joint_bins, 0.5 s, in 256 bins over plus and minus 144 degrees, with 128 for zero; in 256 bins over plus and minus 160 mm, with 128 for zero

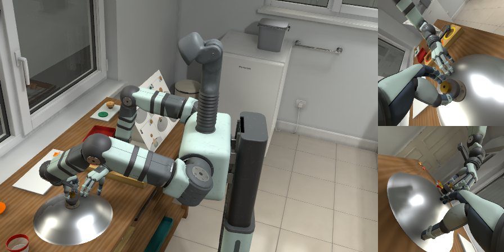R joints 101 8 -5 98 -68 15 -79, 482 -54 43, 23 44 -87, 39 77 50, 80, tips 13 -7 104, 20 86 105, 5 86 105, -8 34 56. L joints 116 6 17 77 -25 -40 -77, 527 38 115, 0 1 -100, 11 99 1, 36, tips 12 -15 104, 20 -64 105, 5 -64 105, -8 -34 55. Torso joints 686. Base. Camera 42 1144 1131, 5 -86 -51, -99 -10 7

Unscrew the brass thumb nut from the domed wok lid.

128 128 128 128 128 128 128 206 128 128 128 129 128 128 128 128 128 128 128 128 110 120 135 90 122 83 104 88 128 125 128 128 132 128 128 133 128 128 128 128 128 128 128 128
